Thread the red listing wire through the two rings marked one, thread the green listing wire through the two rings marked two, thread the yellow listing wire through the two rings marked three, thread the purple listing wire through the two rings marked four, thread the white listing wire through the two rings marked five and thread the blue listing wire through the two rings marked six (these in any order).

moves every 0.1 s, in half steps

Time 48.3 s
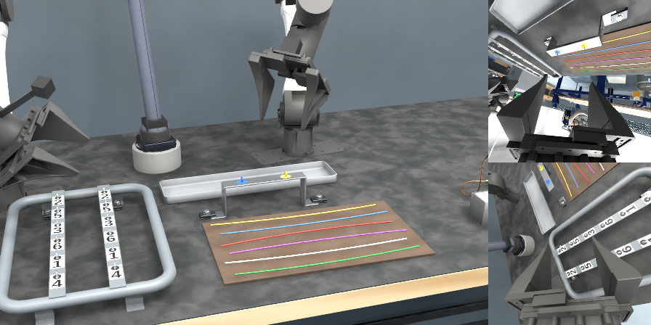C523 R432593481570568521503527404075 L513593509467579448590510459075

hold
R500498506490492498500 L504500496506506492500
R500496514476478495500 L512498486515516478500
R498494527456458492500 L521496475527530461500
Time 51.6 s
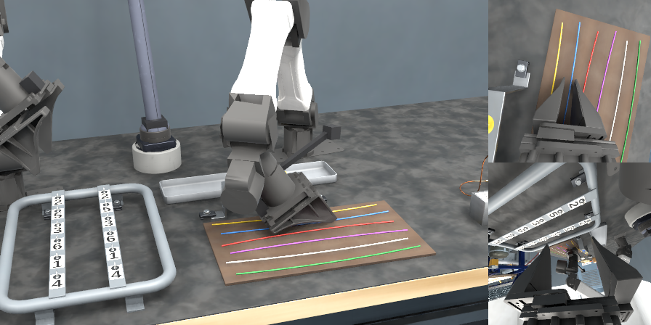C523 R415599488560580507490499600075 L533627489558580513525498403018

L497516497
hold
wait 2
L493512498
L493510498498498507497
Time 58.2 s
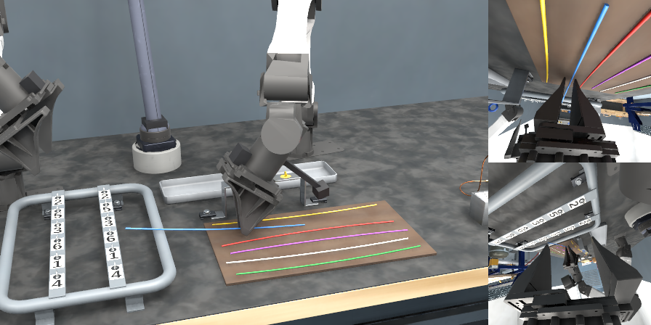C523 R415599488560580506490499600075 L494629478445582486527501404015

L500500500499502499497
hold
L501500501501500499497
hold
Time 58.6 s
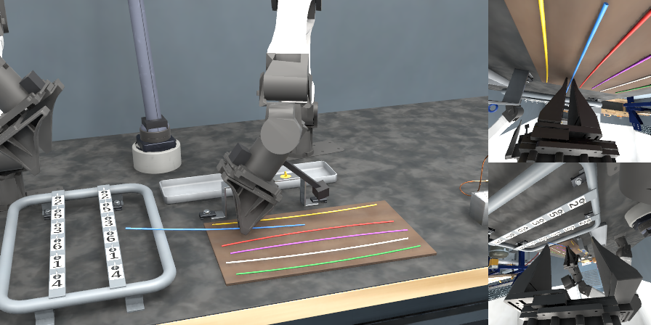C523 R415599488560580506490499600075 L494629478445582486526501404009

L500500500500500500497
hold
L503498500500500497497
L506476500502500496500
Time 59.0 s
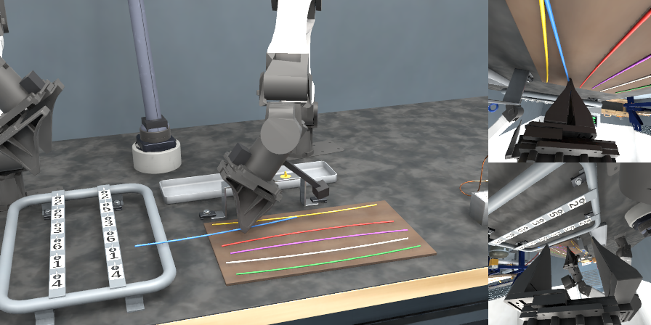C523 R415599488560580506490499600075 L494629478445582486526501404000

L511454503502500493500
L515442508502502490500
L518448513502502487500
L508474512503502489500
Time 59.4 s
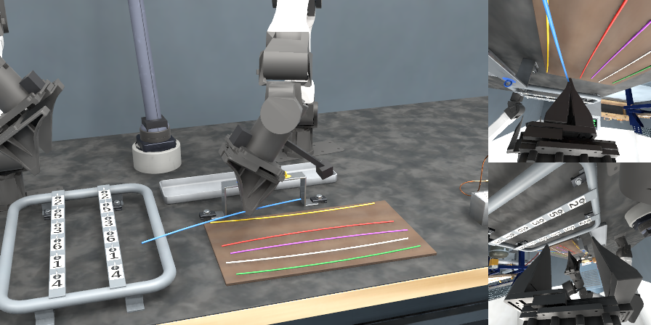C523 R415599488560580506490499600075 L496621479448585487526501403000

L496500507502502490500
L493510504
L496508501
hold
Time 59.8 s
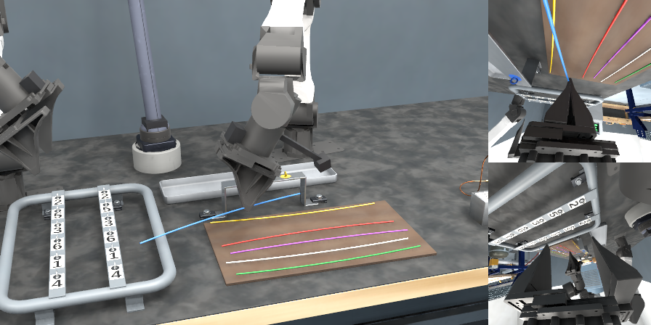C523 R415599488560580506490499600075 L496620481453587488525501403000

hold
L499506499500508503500
L494512497498518507500
L489514494497530511500
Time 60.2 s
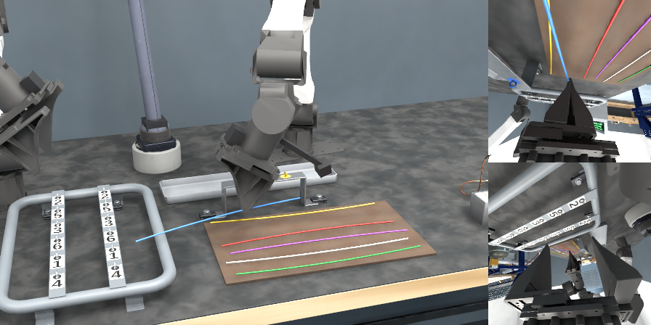C523 R415599488560580506490499600075 L495621480451586490520501402000

L489516494495534513500
L489516494495534513500
L490518498497530511500
L493524498497526508500
